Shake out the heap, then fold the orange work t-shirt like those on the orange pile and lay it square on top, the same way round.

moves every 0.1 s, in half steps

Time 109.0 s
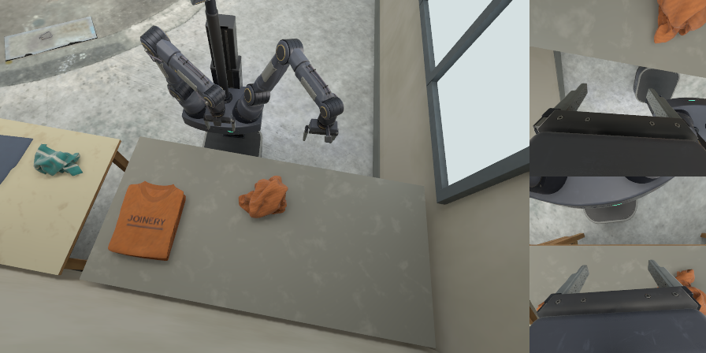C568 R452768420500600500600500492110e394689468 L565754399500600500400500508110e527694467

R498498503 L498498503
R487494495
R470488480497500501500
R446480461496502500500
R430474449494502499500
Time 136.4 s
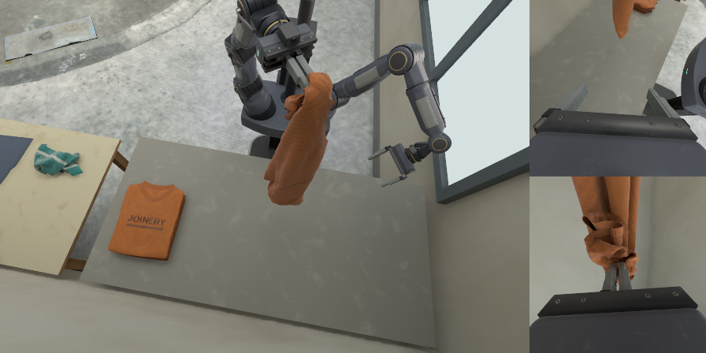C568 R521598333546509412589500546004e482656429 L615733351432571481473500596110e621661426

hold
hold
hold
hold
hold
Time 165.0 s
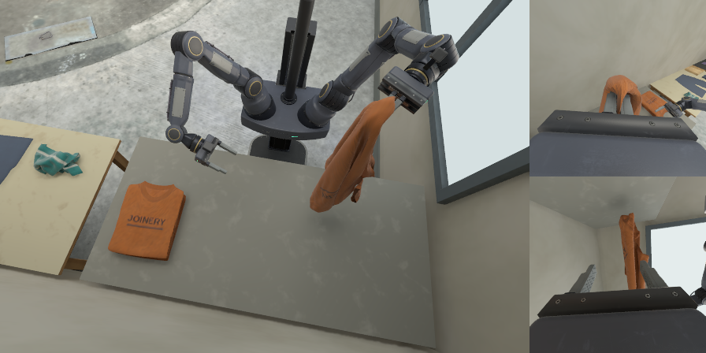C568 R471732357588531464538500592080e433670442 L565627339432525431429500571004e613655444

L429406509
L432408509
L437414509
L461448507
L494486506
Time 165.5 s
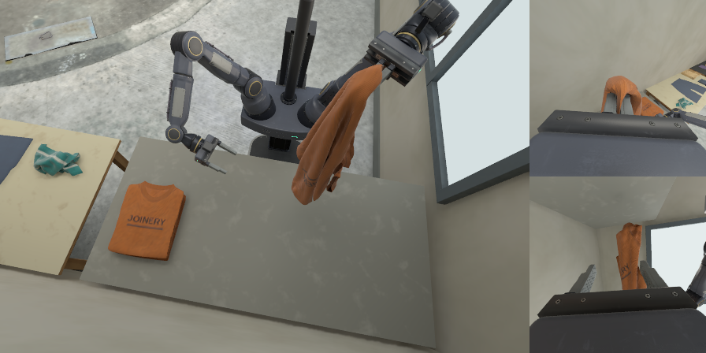C568 R471732357588530464538500592080e433670442 L548607340432525432429500571004e602655426

L536534503
L567572498
L579590496
L576592497
L575594495
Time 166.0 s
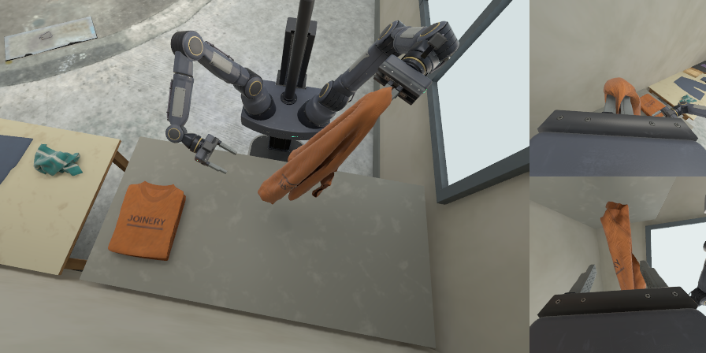C568 R471732357588531464538500592080e433670442 L562624339431524431429500571004e612655443

L565582497e515506546
L540548498
L505504503
L469456505
L441424509
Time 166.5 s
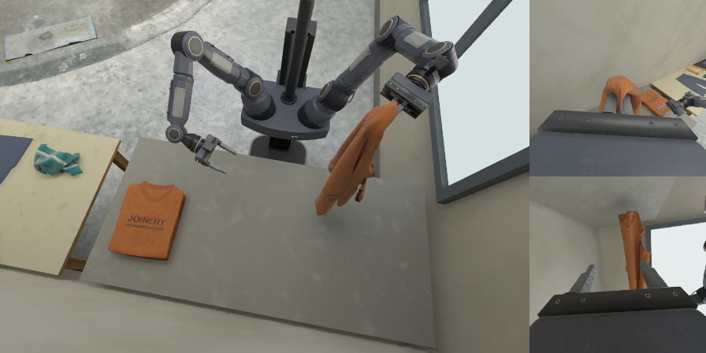C568 R471732357588531464538500592080e433670442 L569632338431525431429500571004e614656447

L429408509
L429408509
L431408510
L434412510
L459444506
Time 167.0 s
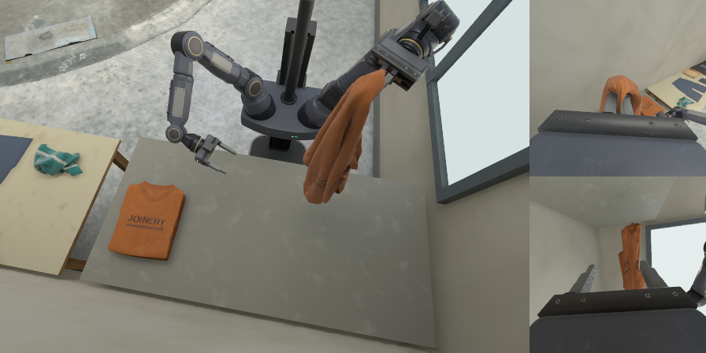C568 R471732357588531464538500592080e433670442 L550609340432525432429500571004e604654428

L491484504
L534530502
L564568501
L578588498
L577592495
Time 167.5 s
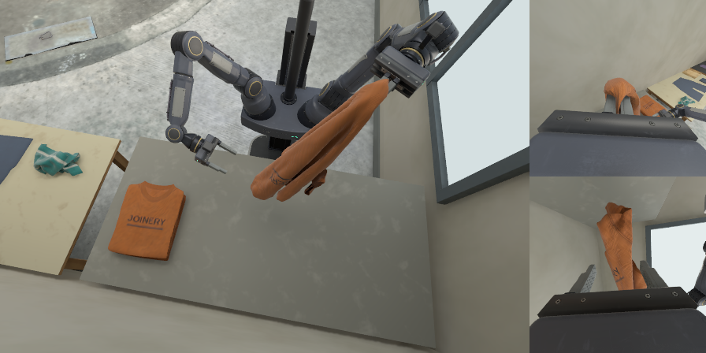C568 R471732357588531464538500592080e433670442 L558619340431524431429500571004e611655438

L573594494
L568586496
L544552500
L511508502
L469460505
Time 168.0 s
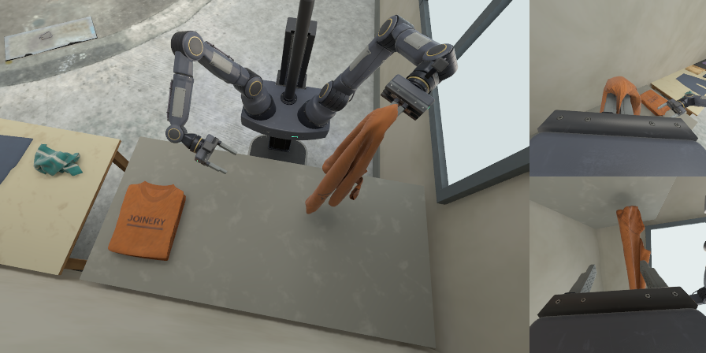C568 R471732357588531464538500592080e433670442 L571635338431524431429500571004e614656449

L442426508
L429410509
L428406511
L431408510
L437412509
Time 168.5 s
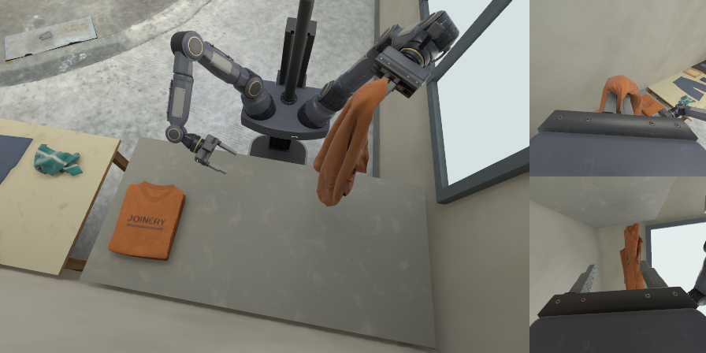C568 R471732357588531464538500592080e433670442 L554614340432525431429500571004e609655434

L456438507
L484474504
hold
hold
hold
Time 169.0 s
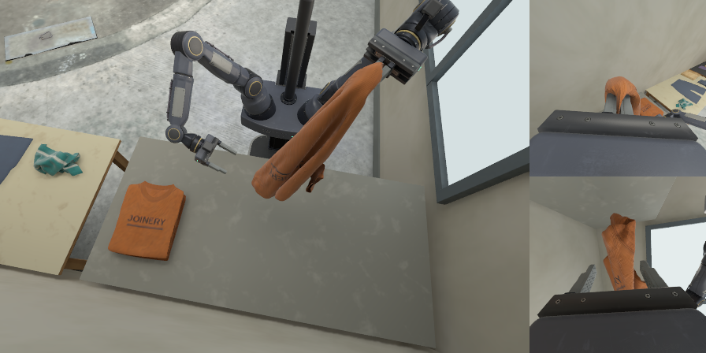C568 R471732357588531464538500592080e433670442 L548606340431525431429500571004e602655426

hold
hold
hold
hold
hold
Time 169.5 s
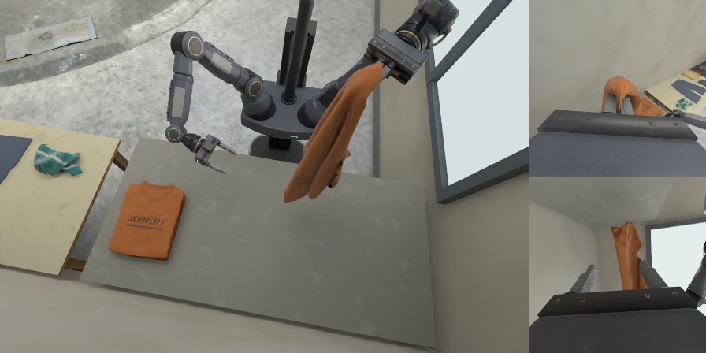C568 R471732357588531464538500592080e433670442 L548606340432525431429500571004e602655425

L502498504
L504498505
hold
hold
hold
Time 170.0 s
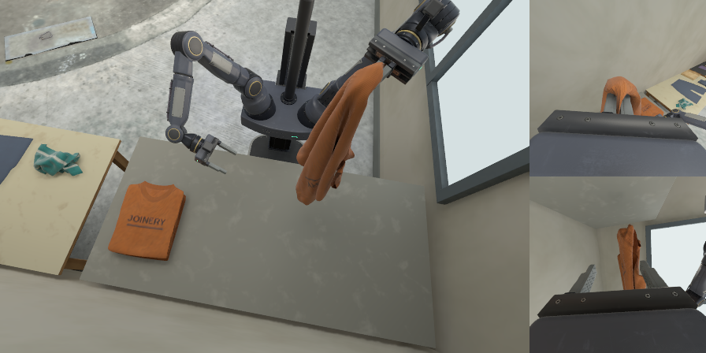C568 R471732357588531464538500592080e433670442 L549606340432525431429500571004e602655426

hold
hold
hold
hold
hold
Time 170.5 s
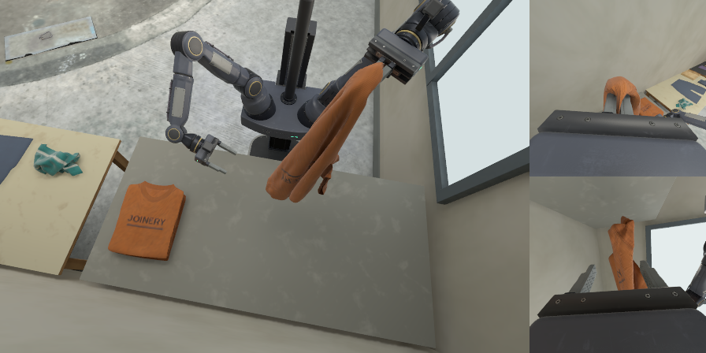C568 R471732357588530464538500592080e433670442 L549606340431525431429500571004e602655426

hold
hold
hold
hold
hold
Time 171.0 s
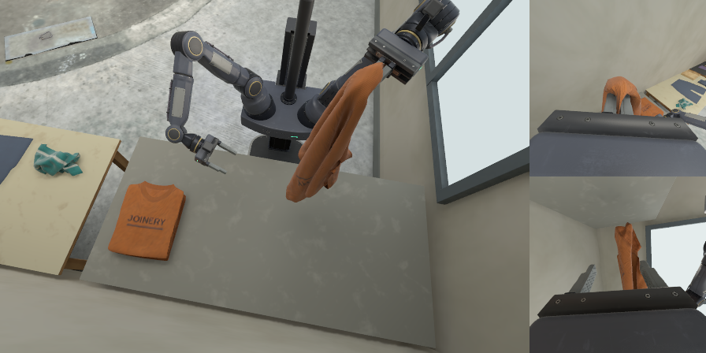C568 R471732357588531464538500592080e433670442 L549606340432525431429500571004e602655426

hold
hold
hold
hold
hold
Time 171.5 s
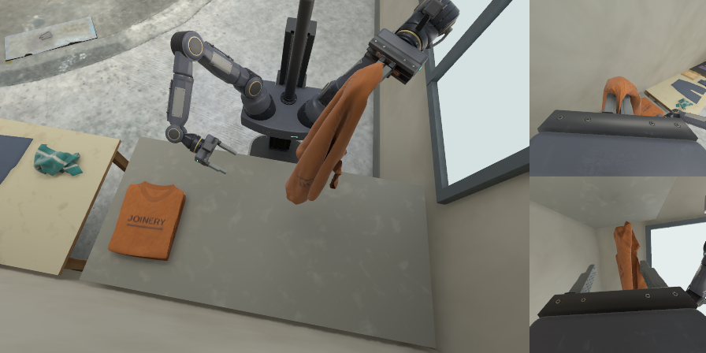C568 R471732357588531464538500592080e433670442 L549606340432525431429500571004e602655426

hold
hold
hold
hold
hold
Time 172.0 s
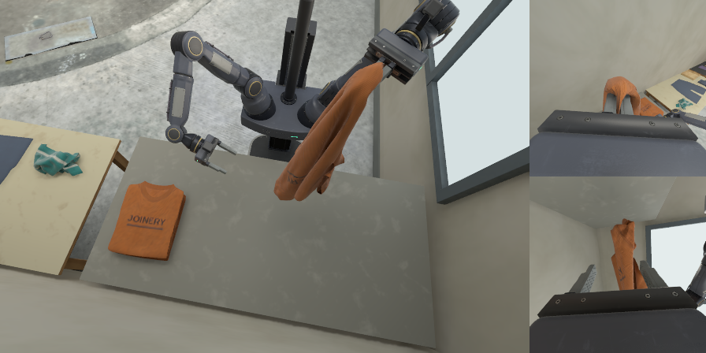C568 R471732357588531464538500592080e433670442 L549606340431525431429500571004e602655426

hold
hold
hold
hold
hold
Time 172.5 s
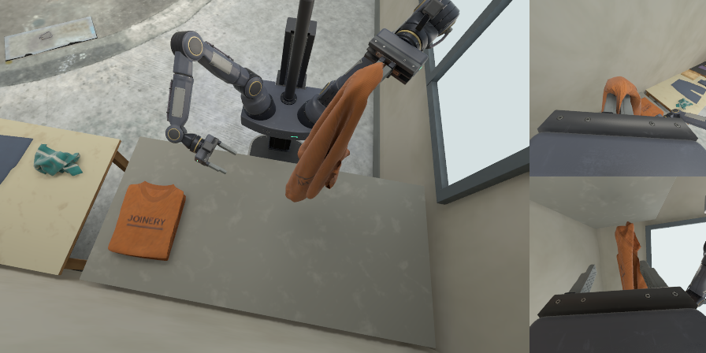C568 R471732357588531464538500592080e433670442 L549606340432525431429500571004e602655426

hold
hold
hold
hold
hold
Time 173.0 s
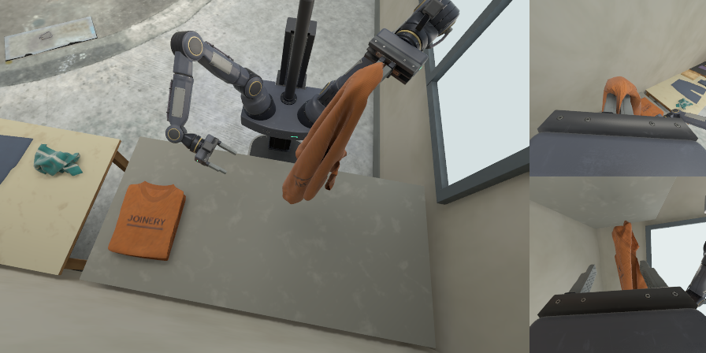C568 R471732357588531464538500592080e433670442 L549606340432525431429500571004e602655426

hold
hold
hold
hold
hold
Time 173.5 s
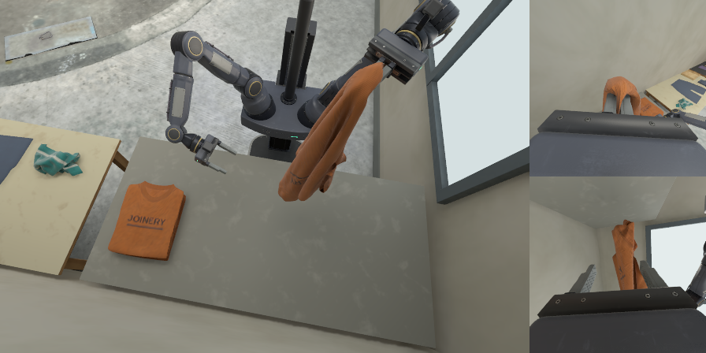C568 R471732357588531464538500592080e433670442 L549606340431525431429500571004e602655426

hold
hold
hold
hold
hold
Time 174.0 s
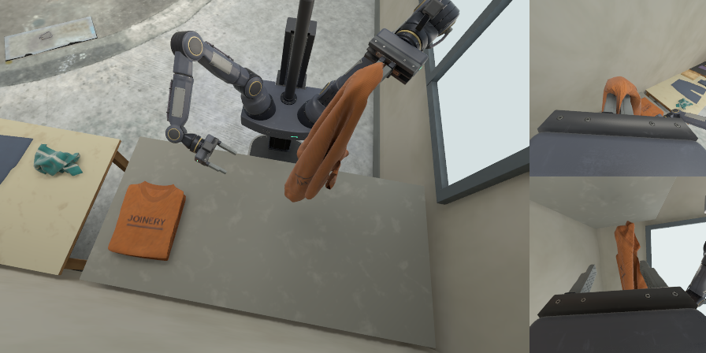C568 R471732357588531464538500592080e433670442 L549606340432525431429500571004e602655426

hold
hold
hold
hold
hold
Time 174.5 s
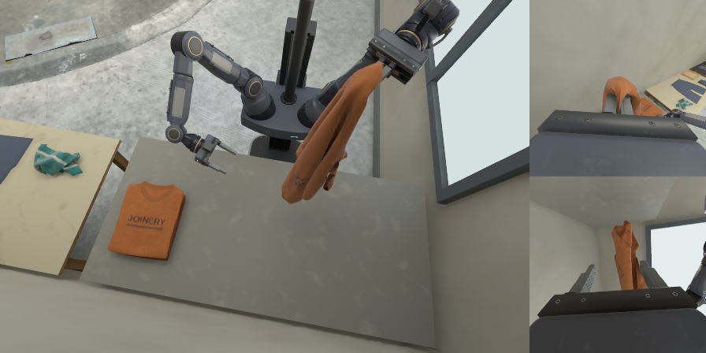C568 R471732357588531464538500592080e433670442 L549606340432525431429500571004e602655426

hold
hold
hold
hold
hold
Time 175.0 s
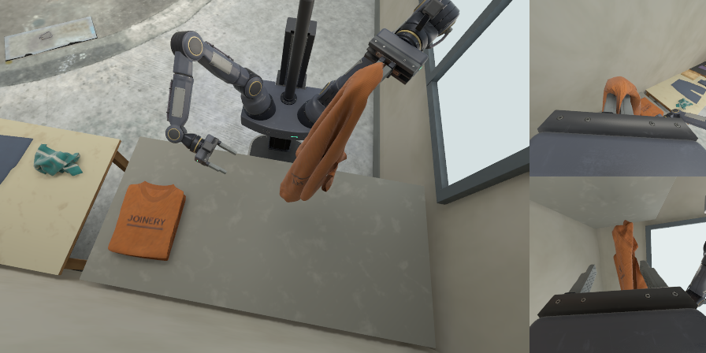C568 R471732357588531464538500592080e433670442 L549606340432525431429500571004e602655426

hold
hold
hold
hold
hold
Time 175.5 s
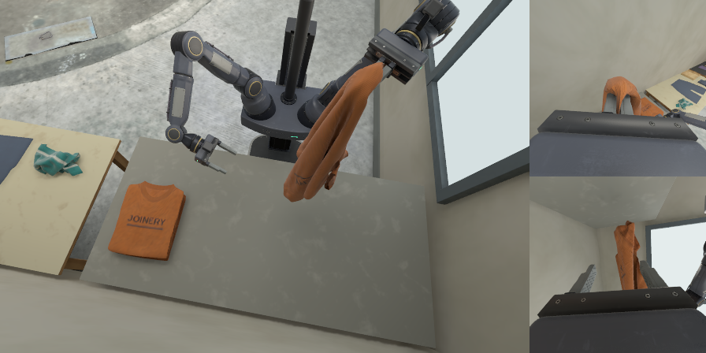C568 R471732357588531464538500592080e433670442 L549606340432525431429500571004e602655426

hold
hold
hold
hold
hold
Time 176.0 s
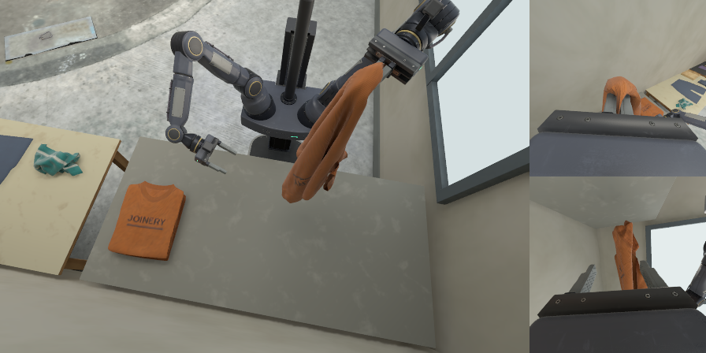C568 R471732357588530464538500592080e433670442 L549606340432525431429500571004e602655426

hold
hold
hold
hold
hold
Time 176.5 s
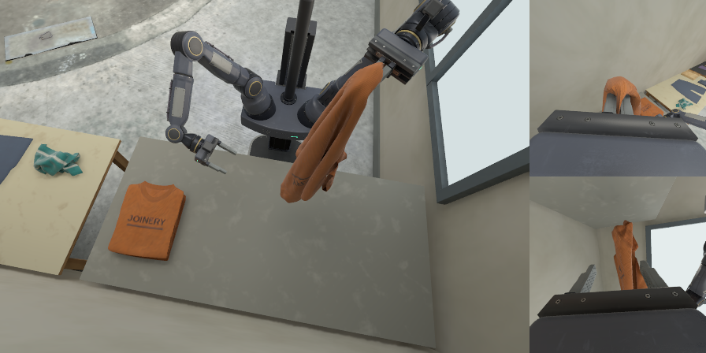C568 R471732357588531464538500592080e433670442 L549606340432525431429500571004e602655426

hold
hold
hold
hold
hold
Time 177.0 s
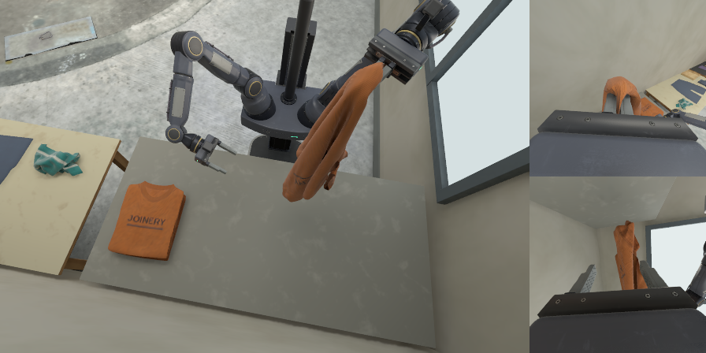C568 R471732357588531464538500592080e433670442 L549606340432525431429500571004e602655426

hold
hold
R507498504507502497500 L503500499500496500500
R511496504512506491500 L505502496500492500500
R518494506520510486500 L506506494500486500500
R521494508525512482500 L507508492500484500500
